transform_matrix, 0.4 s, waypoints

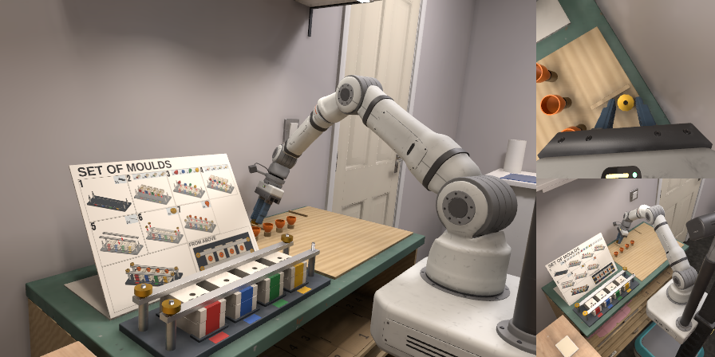R 726 -107 910, 17 35 -92, 91 -42 1, 35. Base. Camera -123 848 1286, 64 -75 -18, -75 -66 6
matrix: 0.385 0.907 0.170 0.726 0.836 -0.421 0.351 -0.107 0.390 0.006 -0.921 0.910; gripper: 0.035
base: 0.000 0.000 0.000

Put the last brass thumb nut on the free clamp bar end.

matrix: 0.385 0.907 0.170 0.727 0.836 -0.421 0.351 -0.107 0.390 0.007 -0.921 0.905
